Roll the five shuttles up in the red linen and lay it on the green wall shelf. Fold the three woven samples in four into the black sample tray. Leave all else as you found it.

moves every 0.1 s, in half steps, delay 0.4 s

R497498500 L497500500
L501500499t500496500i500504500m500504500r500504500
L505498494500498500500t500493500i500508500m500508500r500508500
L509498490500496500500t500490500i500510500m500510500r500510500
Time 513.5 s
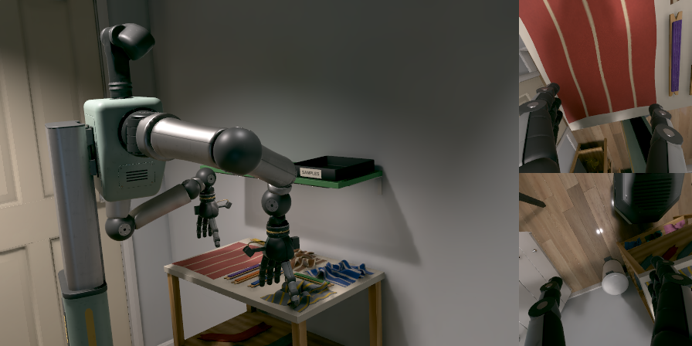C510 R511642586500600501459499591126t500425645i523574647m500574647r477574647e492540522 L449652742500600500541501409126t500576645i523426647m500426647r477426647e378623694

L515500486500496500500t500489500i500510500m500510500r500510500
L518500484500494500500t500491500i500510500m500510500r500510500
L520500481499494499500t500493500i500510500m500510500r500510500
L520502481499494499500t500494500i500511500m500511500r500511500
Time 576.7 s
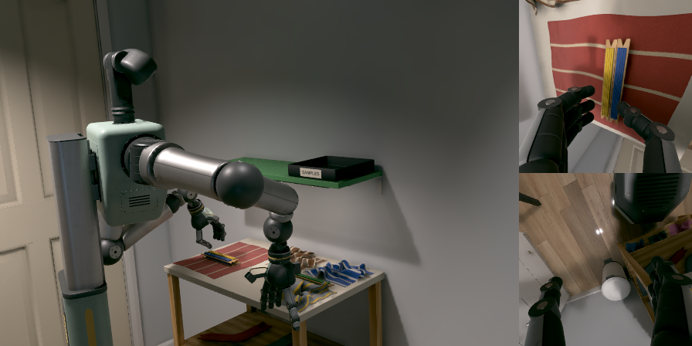C510 R511660586500600501459499591126t500425645i523574647m500574647r477574647e492558522 L450656748534589532436546439032t500526644i523476647m500477646r477476647e368636674

hold
hold
hold
B500501501
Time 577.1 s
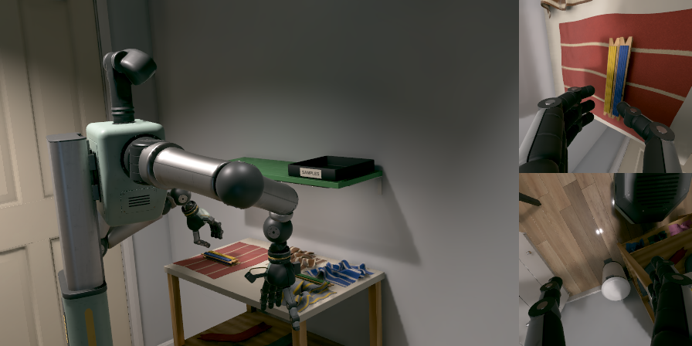C510 R511660587500600501459499591126t500425645i523574647m500574647r477574647e492558522 L449655748538585537439553442032t500526644i523476647m500477646r477476647e358634678

B500506510
B499517525
B498528541
B497537555
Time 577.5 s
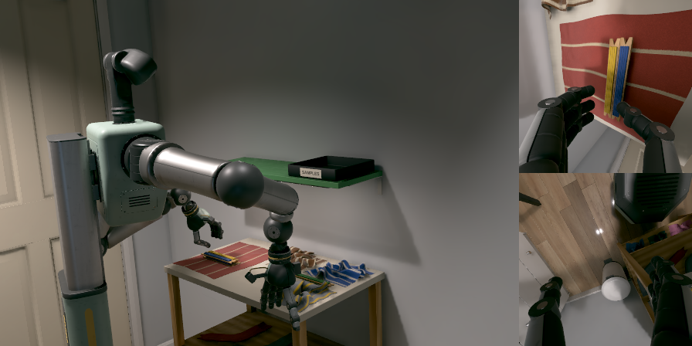C510 R511660587500600501459499591126t500425645i523574647m500574647r477574647e492558522 L449655748538585537439553442032t500526644i523476647m500477646r477476647e358634678

B496541562
B496542563
B497538558
B498532548
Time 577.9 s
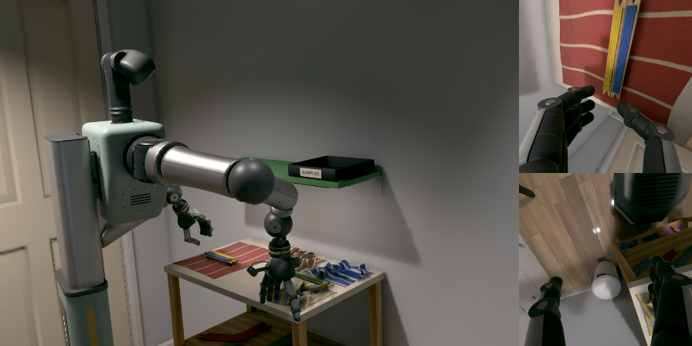C510 R511660610499600501449499586126t500425645i523574647m500574647r477574647e500558544 L430655763533585541446553435032t500526644i523476647m500477646r477476647e349634682

B498522535
B499511517
hold
hold
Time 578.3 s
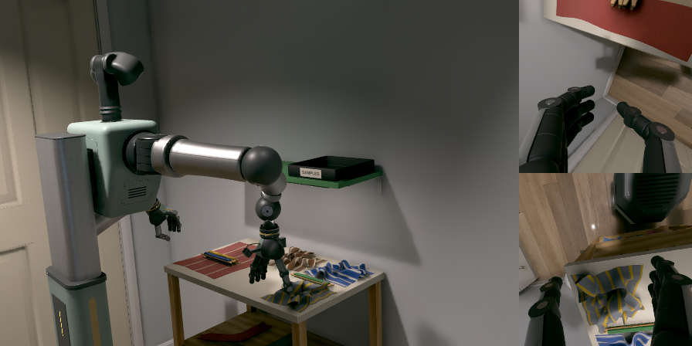C510 R504659646500600500435499576126t500425645i523574647m500574647r477574647e505558578 L397655782526585546458553426032t500526644i523476647m500477646r477476647e331634688

hold
hold
hold
hold
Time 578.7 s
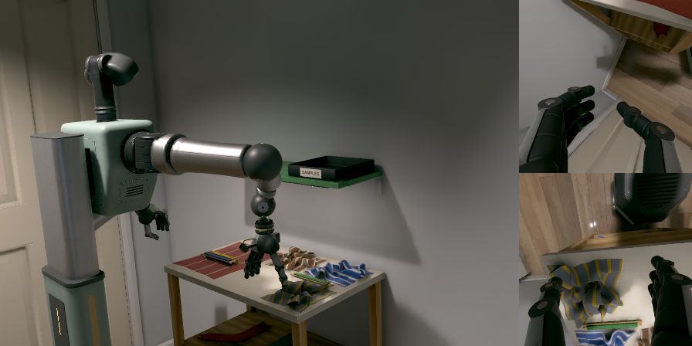C510 R502660651499600501432499574126t500425645i523574647m500574647r477574647e505558584 L392655784525585547460553425032t500526644i523476647m500477646r477476647e328634689

hold
hold
hold
hold
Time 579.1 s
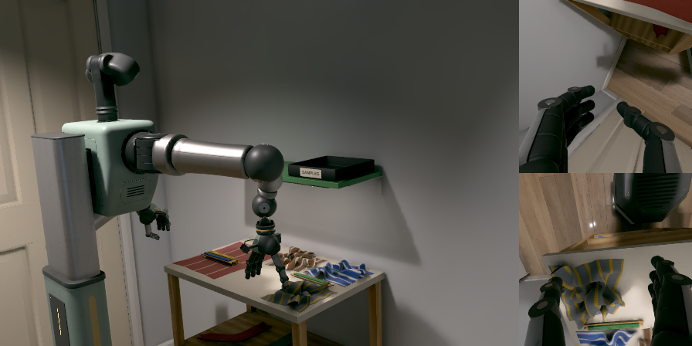C510 R502660651499600501432499574126t500425645i523574647m500574647r477574647e505558584 L392655785525585547460553425032t500526644i523476647m500477646r477476647e328634689

E488500
E465500
E441500
E432500
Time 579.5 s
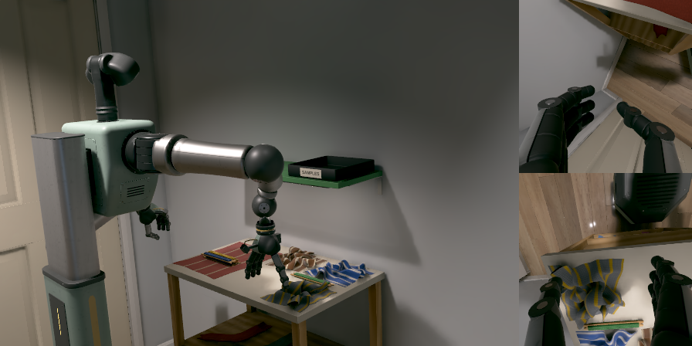C510 R502660651499600501432499574126t500425645i523574647m500574647r477574647e505558584 L392655784525585547460553425032t500526644i523476647m500477646r477476647e328634689

E446500
hold
hold
hold
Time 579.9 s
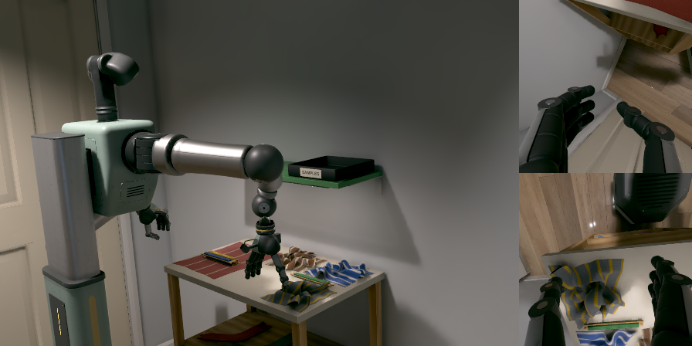C510 R502660651499600501432499574126t500425645i523574647m500574647r477574647e505558584 L392655784525585547460553425032t500526644i523476647m500477646r477476647e328634689

hold
hold
hold
hold
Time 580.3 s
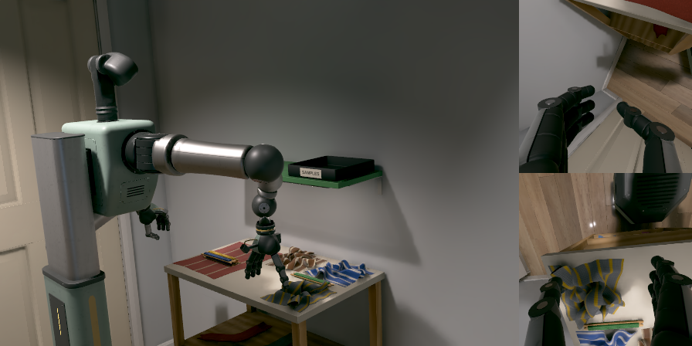C510 R502660651499600501432499574126t500425645i523574647m500574647r477574647e505558584 L392655784525585547460553425032t500526644i523476647m500477646r477476647e328634689

R502496504501504499500t500503500i500496500m500496500r500496500
R506494508503510497500t500507500i500493500m500493500r500493500
R509492511506516497500t500510500i500490500m500490500r500490500
R512490514507518496500t500510500i500490500m500490500r500490500
R515488516508520494500t500509500i500490500m500490500r500490500
R516488521510524493500t500507499i500490499m500490499r500490499
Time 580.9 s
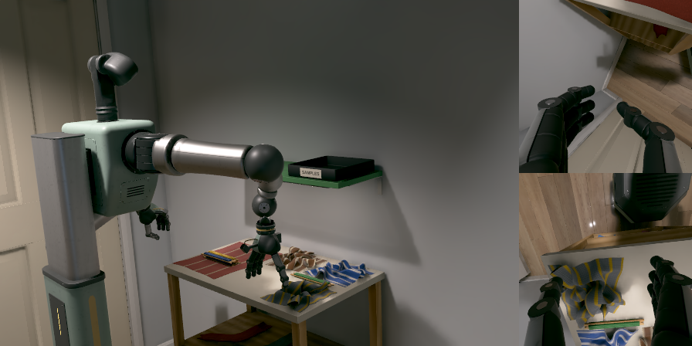C510 R503659652500600502435499576124t500428645i523569647m500569647r477569647e505558584 L392655784525585547460553425032t500526644i523476647m500477646r477476647e328634689

R516488521508526491500t500506499i500489499m500489499r500489499
R516488521507524493500t500506500i500489500m500489500r500489500
R518490519510524493500t500507500i500489500m500489500r500489500
R518490519510524493500t500508499i500489500m500489500r500489500
